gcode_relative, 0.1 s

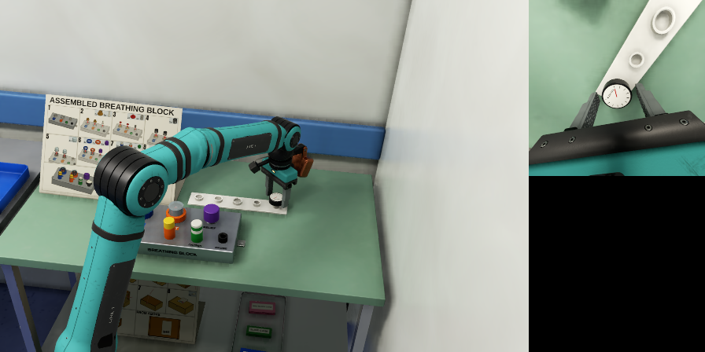R 583 -561 842, 0 0 -100, 87 50 0, 63. Base. Camera -713 -251 1845, 80 -17 -57, -16 -98 5

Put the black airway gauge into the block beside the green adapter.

G91 G1 X0.0 Y0.0 Z0.0 A0.0 B0.0 C0.0 S43.2
